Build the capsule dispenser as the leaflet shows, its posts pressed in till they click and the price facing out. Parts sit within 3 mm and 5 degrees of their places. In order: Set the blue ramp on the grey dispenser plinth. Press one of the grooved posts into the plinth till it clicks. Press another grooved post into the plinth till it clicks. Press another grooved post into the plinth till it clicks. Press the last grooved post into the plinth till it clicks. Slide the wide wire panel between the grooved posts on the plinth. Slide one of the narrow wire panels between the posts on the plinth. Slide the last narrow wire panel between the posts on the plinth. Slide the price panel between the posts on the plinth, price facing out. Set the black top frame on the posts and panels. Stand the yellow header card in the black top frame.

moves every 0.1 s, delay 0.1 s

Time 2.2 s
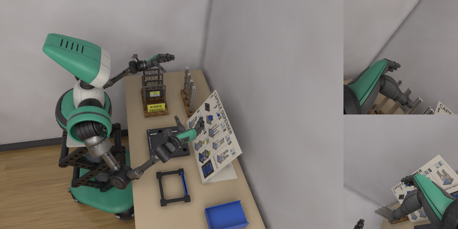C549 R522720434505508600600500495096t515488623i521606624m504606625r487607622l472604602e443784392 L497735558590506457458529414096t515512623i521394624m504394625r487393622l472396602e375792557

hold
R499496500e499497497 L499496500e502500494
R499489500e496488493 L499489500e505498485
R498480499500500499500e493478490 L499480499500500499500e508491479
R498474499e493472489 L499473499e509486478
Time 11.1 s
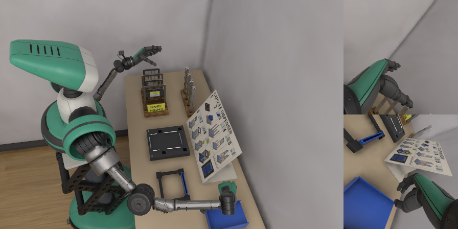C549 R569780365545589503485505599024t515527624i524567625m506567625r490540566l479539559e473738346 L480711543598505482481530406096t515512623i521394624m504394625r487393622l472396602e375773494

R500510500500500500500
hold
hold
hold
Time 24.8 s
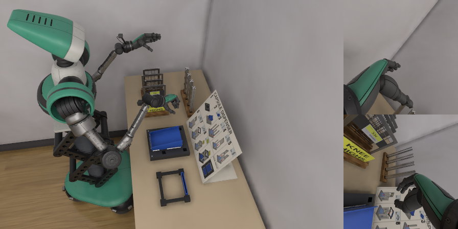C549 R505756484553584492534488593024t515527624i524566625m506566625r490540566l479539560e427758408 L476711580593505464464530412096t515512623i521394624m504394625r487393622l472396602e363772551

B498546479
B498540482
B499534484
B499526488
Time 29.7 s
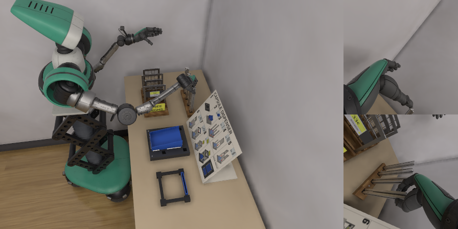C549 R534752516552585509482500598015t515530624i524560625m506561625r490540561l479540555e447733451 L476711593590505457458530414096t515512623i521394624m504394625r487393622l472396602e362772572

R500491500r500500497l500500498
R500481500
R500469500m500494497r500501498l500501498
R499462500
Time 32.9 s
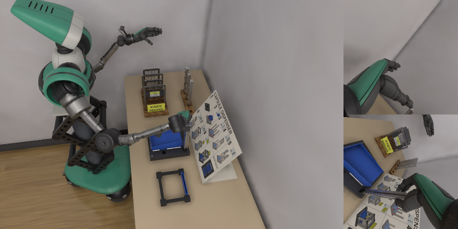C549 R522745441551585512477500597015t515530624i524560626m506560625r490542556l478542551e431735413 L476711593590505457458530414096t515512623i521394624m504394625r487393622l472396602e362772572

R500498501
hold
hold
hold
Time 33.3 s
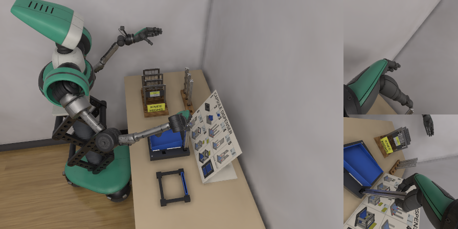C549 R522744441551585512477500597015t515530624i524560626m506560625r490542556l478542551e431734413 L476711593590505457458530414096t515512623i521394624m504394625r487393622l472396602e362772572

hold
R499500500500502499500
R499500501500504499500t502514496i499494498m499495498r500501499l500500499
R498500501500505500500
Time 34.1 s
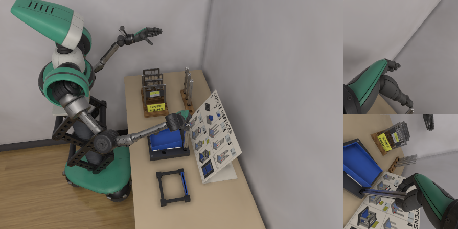C549 R522745442553585508486500599015t515530624i524560626m506561625r490543556l478542551e428737412 L476711593590505457458530414096t515512623i521394624m504394625r487393622l472396602e362772572

R500504500
R500505500
R500505500
R499505500
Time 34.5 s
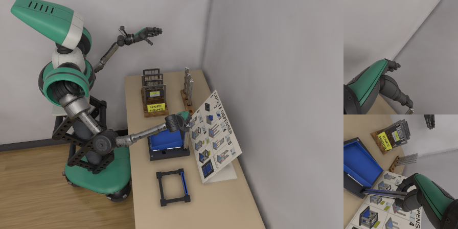C549 R522747442553585507487500599015t515530624i524560626m506561625r490543556l478542551e428738412 L476711593590505457458530414096t515512623i521394624m504394625r487393622l472396602e362772572

R499504500
hold
hold
hold
R501503502499501501500
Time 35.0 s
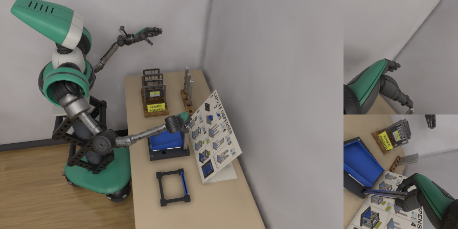C549 R522748442553585507487500599015t515530624i524560626m506561625r490543556l478542551e427738412 L476711593590505457458530414096t515512623i521394624m504394625r487393622l472396602e362772572

R502507504498502501500
R502511503498502501500t500513496i499493498m500495498
R500514502
R500515500
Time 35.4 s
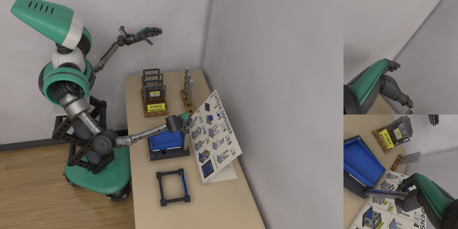C549 R522752443552585504489502599015t514530624i524560626m506561625r490543556l478542551e427739412 L476711593590505457458530414096t515512623i521394624m504394625r487393622l472396602e362772572

R499516500
R500518499t504513496
R501517499
R501515499
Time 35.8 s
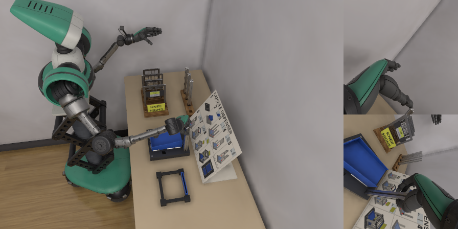C549 R522756443552585505489502599015t511530624i524559625m506561625r490543555l478542551e426741413 L476711594590505457458530414096t515512623i521394624m504394625r487393622l472396602e362772572

R500515499t506513497
Rt504513497m500494498
hold
R502514499
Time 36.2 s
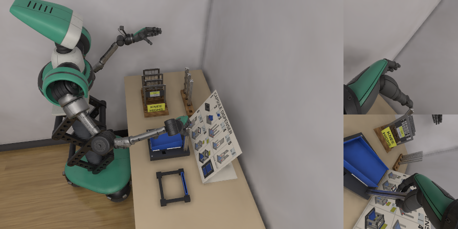C549 R522757443553585505489502599015t513529624i524559625m506560625r490543555l478542550e425741413 L476711594590505457458530414096t515512623i521394624m504394625r487393622l472396602e362772572

hold
R501513499
R501509499
R502504499
R502500499
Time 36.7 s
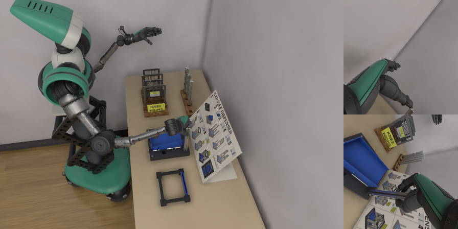C549 R522757443552585504489502599015t513529624i524559625m506560625r490543555l478542550e426741413 L476711594590505457458530414096t515512623i521394624m504394625r487393622l472396602e362772572

R501496499
R501496500
hold
hold
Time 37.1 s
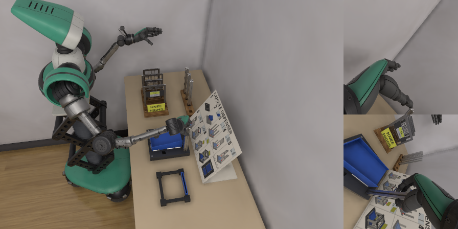C549 R522756443551586504489502599015t514530624i524559626m506560625r490543555l478542550e426740413 L476711593590505457458530414096t515512623i521394624m504394625r487393622l472396602e362772572

Rt501513496
Rt501510498i499495498m500495498
R500498500t500503499i500498499m500498499
R500499500t500499500i500501500m500501500
R500498500t500499500i500501500m500501500
R500498499t500498500i500502500m500502500
R500496500t500498500i500502500m500502500
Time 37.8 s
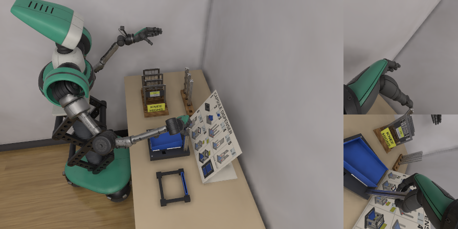C549 R522755443552585504489502599019t514528624i524561626m507562626r490543555l478542550e426740413 L476711593590505457458530414096t515512623i521394624m504394625r487393622l472396602e362772572

R500495500t500495500i500507500m500507500r500499502l500499501
R499491500t500497500i500508500r500497503l500499503
R499487500r500499505
R499481500t501500500r500499504l501499506
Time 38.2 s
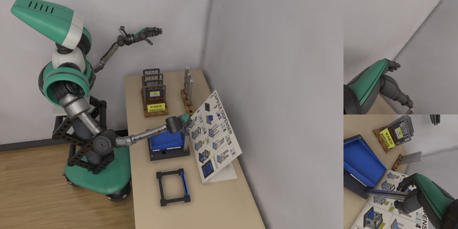C549 R522752443552586504489502599030t514524624i524569626m507569626r490541559l478541553e427739412 L476711593590505457458530414096t515512623i521394624m504394625r487393622l472396602e362772572

R500478500i499500500r500500506l501500504
R500477500l500500502
R500478500r500500504l500500502
R500483500
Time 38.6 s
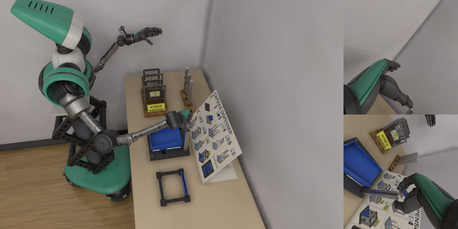C549 R522743443552586504489502599030t515524624i523569626m507569626r490540565l478540557e430735412 L476711593590505457458530414096t515512623i521394624m504394625r487393622l472396602e362772572

R500488500
Rl500500501
hold
R500500500
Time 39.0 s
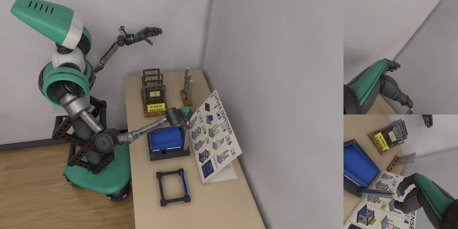C549 R522740443552586504489502599030t515524624i523569626m507569626r490540566l478540559e431734412 L476711593590505457458530414096t515512623i521394624m504394625r487393622l472396602e362772572

Rl501499501
R500500502
R503500511501500500500
R507500523502500501500
R512499537504499502500
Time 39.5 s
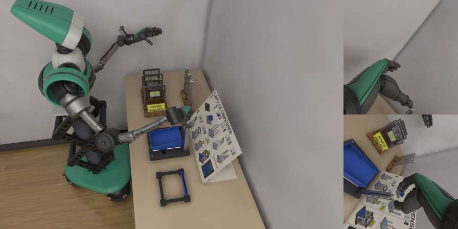C549 R523740447551586505489500599030t515524624i523569626m507569626r490540566l479539560e432734414 L476711593590505457458530414096t515512623i521394624m504394625r487393622l472396602e362772572

R516498548504499502500
R516497554504499502500
R514495556503499502500
R511493556503499501500
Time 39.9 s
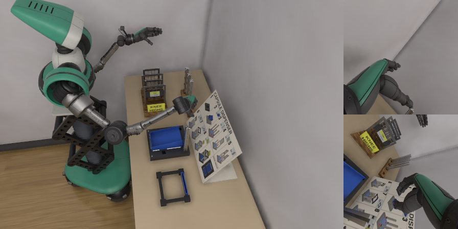C549 R530739468548587511487495599030t515524624i523569626m507569626r490540566l479539560e440733426 L476711593590505457458530414096t515512623i521394624m504394625r487393622l472396602e362772572

R509491556502499501500
R507490556501499500500
R505488556500498499500
R503486556
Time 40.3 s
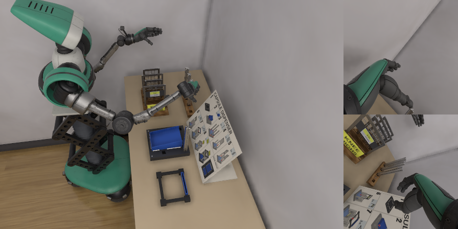C549 R533735491547587513485494599030t515524624i523569626m507569626r490540566l479539560e447729439 L476711593590505457458530414096t515512623i521394624m504394625r487393622l472396602e362772572

R501484556500499499500
R499484556499499498500
R497484555498498497500
R495487552498498497500
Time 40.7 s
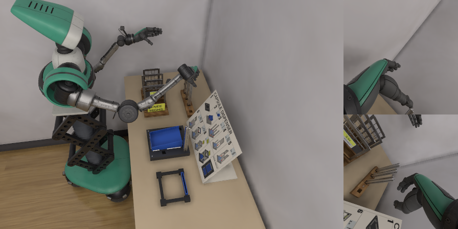C549 R533729514549587512483496599030t515524624i523569626m507569626r490540566l479539560e451723452 L476711593590505457458530414096t515512623i521394624m504394625r487393622l472396602e362772572

R495494547498499497500
R496513535498499497500
R497530523
R498534511500500499500
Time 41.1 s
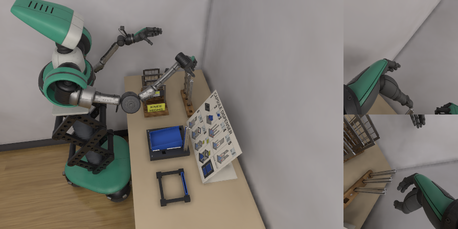C549 R531733530551585510482499598030t515524624i523569626m507569626r490540566l479539560e451723460 L476711594590505457458530414096t515512623i521394624m504394625r487393622l472396602e362772572

R500527504
R500515500
hold
hold
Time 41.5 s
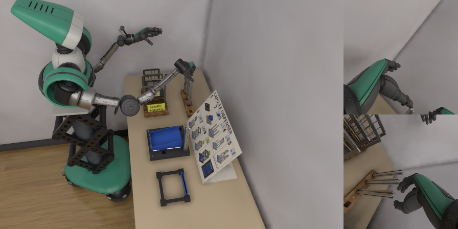C549 R531740531552585510482499598030t515524624i523569626m507569626r490540566l479539560e449727460 L476711593590505457458530414096t515512623i521394624m504394625r487393622l472396602e362772572

hold
R500507500
R500515500
R500521500499500499500
R500522500t500503500i500497500m500496500
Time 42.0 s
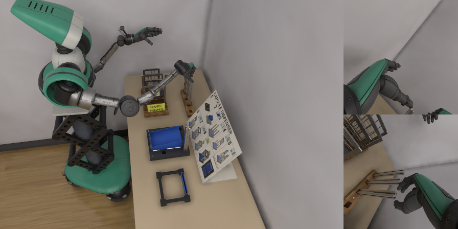C549 R531744531552585510482499598030t515524624i523569626m507569626r490540566l479539560e448730460 L476711593590505457458530414096t515512623i521394624m504394625r487393622l472396602e362772572

R500519500t500505500i500495500m500494500
R499515499t500505500i500494500m500494500
R500508500t500505500i500494500m500494500
R500503500t500504500i500494500m500494500
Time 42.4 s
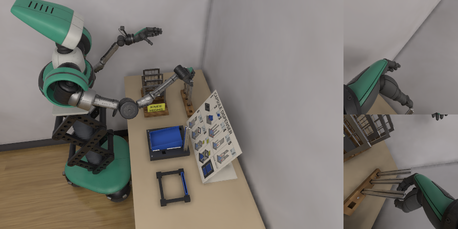C549 R531751531553585510482500598020t515529624i523564626m507563626r490540566l479539560e447732459 L476711593590505457458530414096t515512623i521394624m504394625r487393622l472396602e362772572

Rt500499500i500494500m500494500
Rt500504499i500498499m499498499
R500501500t501510497i500498498m499498497r500500498l500500498
Rt502516495i499497498m499497497r500500497
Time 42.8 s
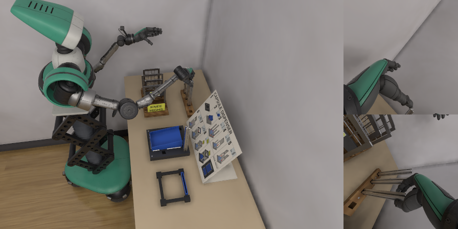C549 R531752531553584510482500598017t515528625i524560626m506560626r490540566l479539560e447732459 L476711593590505457458530414096t515512623i521394624m504394625r487393622l472396602e362772572

Ri499495498m500495497l501500497
Rt501512497m500494498r500500497
Ri499493498m500493498r500500497l501501497
hold
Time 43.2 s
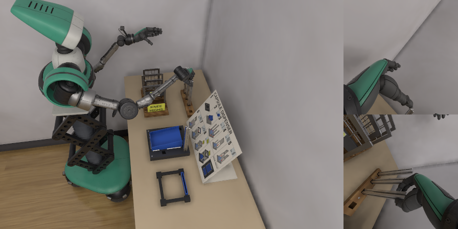C549 R531752531553585510482500598015t515531624i524561625m506561625r490540562l479539556e447732459 L476711593590505457458530414096t515512623i521394624m504394625r487393622l472396602e362772572

R500499500r500500497l500500498
R500491500l500500498
R500480500i499494498m500494497r500501497l500500498
R500468500
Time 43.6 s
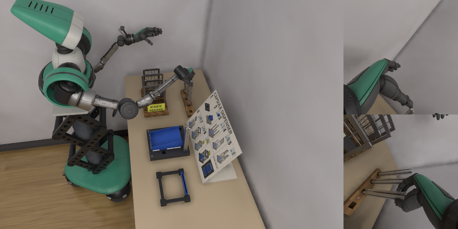C549 R531749531552585509482500598015t515530624i523561625m506560625r491540558l479540553e448731459 L476712593590505457458530414096t515512623i521394624m504394625r487393622l472396602e362772572

R499460500l500501498
R498452499r499501499
R498447497
R494449486
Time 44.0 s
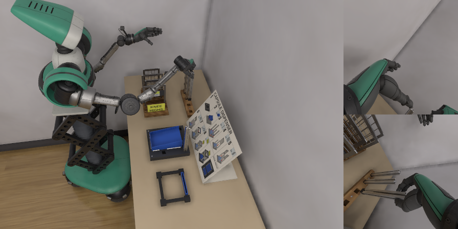C549 R531730531553584510482500598015t515530624i523561625m507560625r490542557l479541551e451722460 L476711593590505457458530414096t515512623i521394624m504394625r487393622l472396602e362772572

R489455474m499495498r500501499l500501500
R485465461500499500500e502496471
R481473453e499502465
R479483448e495506458
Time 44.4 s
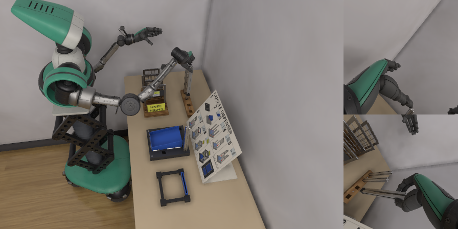C549 R525715517553584510481500598015t515530624i523561625m506560625r490543556l478542551e452720450 L476712594590505457458530414096t515512623i521394624m504394625r487393622l472396602e362772572

R478489447500499501500e492508458
R478493446
R478494446
R478495446499499500500
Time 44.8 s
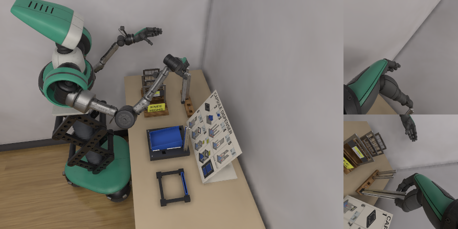C549 R517711495552584511480499598015t515530624i523561625m506560625r490543556l478542551e448724434 L476712593590505457457530414096t515512623i521394624m504394625r487393622l472396602e362772572

R477495446
R477495446
R477495446500499501500
R478496446
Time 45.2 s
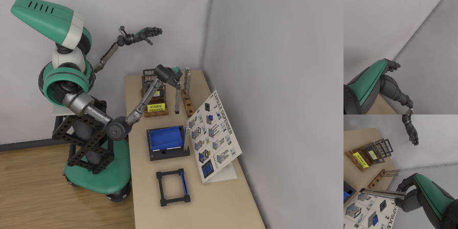C549 R507709473553584511479500598015t515530624i523561625m506560625r490543556l478542551e440727420 L476711593590505457457530414096t515512623i521394624m504394625r487393622l472396602e362772572

R478498446e473497460
R478504447499499500500e468497459
R478511447499498500500e462498460
R480523452e459502465
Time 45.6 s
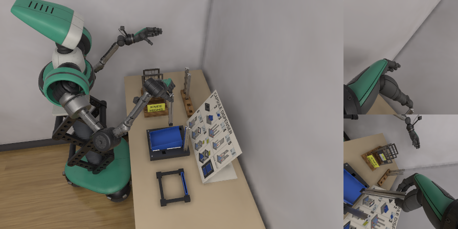C549 R498710451553584512478500598015t515530624i523561625m506560625r490543556l478542551e427727404 L476711593590505457457530414096t515512623i521394624m504394625r487393622l472396602e362772572

R483533459e458510473
R488545470
R492550479
R496553488
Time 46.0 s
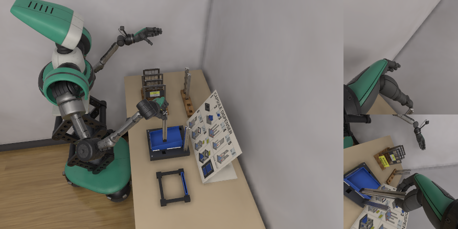C549 R493727438553584513477500597015t515530624i523561625m506560625r490543556l478542551e412734397 L476711593590505457458530414096t515512623i521394624m504394625r487393622l472396602e362772572

R498548495
R499537499
R499525500
R499512500t500513496
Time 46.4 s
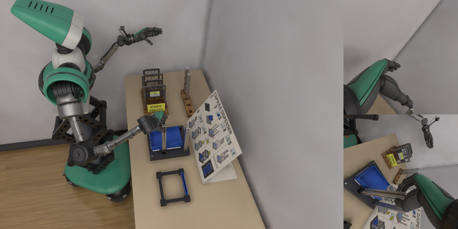C549 R492743436552584512477500597015t515530624i523561625m506560625r490543556l478542551e405742399 L476711593590505457458530414096t515512623i521394624m504394625r487393622l472396602e362772572

hold
hold
hold
R500500500
